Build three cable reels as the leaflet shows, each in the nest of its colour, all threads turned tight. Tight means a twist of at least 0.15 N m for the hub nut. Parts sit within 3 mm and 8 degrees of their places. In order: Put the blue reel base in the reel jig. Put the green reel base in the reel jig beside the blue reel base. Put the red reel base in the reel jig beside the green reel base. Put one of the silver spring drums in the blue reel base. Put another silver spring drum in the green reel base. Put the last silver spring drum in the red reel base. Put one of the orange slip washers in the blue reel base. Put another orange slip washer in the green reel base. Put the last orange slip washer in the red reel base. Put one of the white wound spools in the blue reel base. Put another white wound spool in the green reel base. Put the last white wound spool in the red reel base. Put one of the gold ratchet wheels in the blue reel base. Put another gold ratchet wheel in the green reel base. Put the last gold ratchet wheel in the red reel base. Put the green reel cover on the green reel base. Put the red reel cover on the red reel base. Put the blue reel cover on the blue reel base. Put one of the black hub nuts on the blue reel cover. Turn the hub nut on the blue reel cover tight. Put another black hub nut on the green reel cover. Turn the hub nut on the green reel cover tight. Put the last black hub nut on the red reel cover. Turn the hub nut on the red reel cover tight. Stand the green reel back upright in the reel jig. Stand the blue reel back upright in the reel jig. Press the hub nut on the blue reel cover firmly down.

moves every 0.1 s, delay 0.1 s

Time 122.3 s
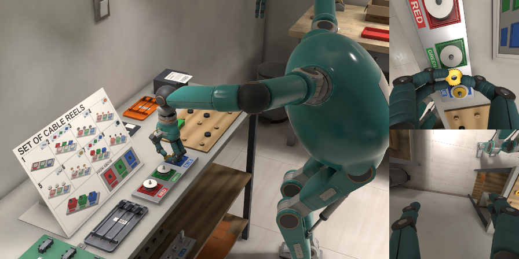C531 R578693829499600500475500403126t500425646i512574647m488574647e645669822 L477749606500600500425500566019t500519630i512483631m488484631e541672573

L495502491
hold
hold
hold
L500503501
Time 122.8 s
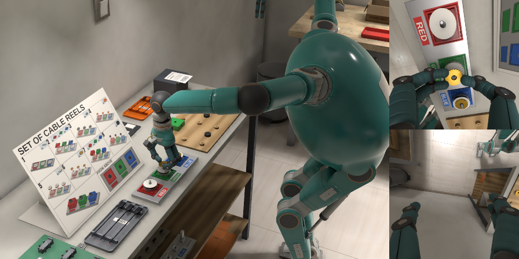C531 R578693829500600500475500403126t500425646i512574647m488574647e645669822 L475749602500600500425500566019t500519630i512483631m488484631e541672573

L501505501
L501507501
L500507500
L500508500
L500507500t500496498i500504498m500502499
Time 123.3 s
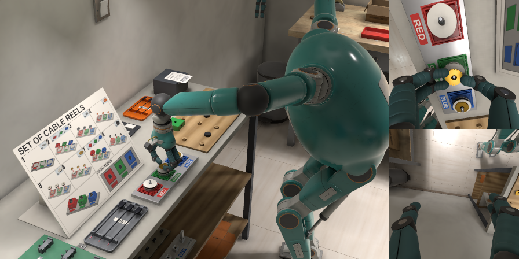C531 R578693829500600500475500403126t500425646i512574647m488574647e645669822 L475752603500600500425500566019t500519630i512483631m488484631e541673574

L500504501t500499499i500501499m500501499
Lt500501500i500499500m500499500
L500501500t500502500i500498500m500498500
Lt500504500i500496500m500496500
Lt500505500i500495500m500495500
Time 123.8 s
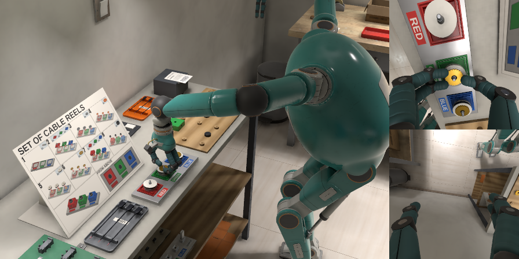C531 R578693829500600500475500403126t500425646i512574647m488574647e645669822 L476754603500600500425500566021t500521630i512482631m488483631e540673574

hold
Lt500502500
hold
Li500499500m500499500
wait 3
L503497507
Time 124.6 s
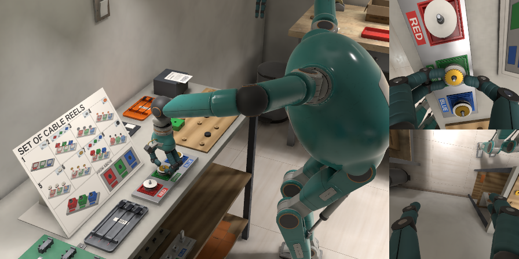C531 R578693829500600500475500403126t500425646i512574647m488574647e645669822 L476754603500600500425500566030t500525630i512477631m488478631e540673574

L507495515
L512496528t500499500
L516498539
L519499546e492495509
L520500548e489493513
